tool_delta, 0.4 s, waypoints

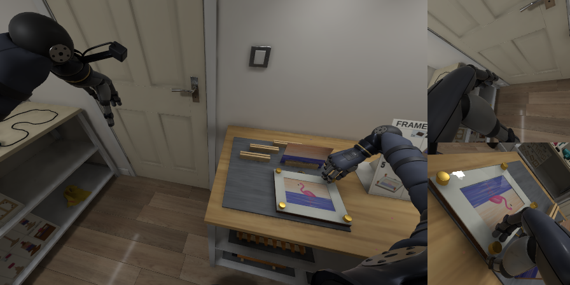R 484 538 386, 0 100 0, -98 0 -18, 31, tips 15 24 124, 24 70 125, 6 70 125, -10 41 66, -21 39 60. L -294 244 413, 0 100 0, 29 0 -96, 96, tips 15 12 123, 21 -106 124, 4 -106 125, -13 -107 122, -28 -104 102. Base. Camera 585, 0 66 75, 100 0 0

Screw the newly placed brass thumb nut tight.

R498500502500500501490t500504500i500495500m500495500l500500499 L500500500 B500500500
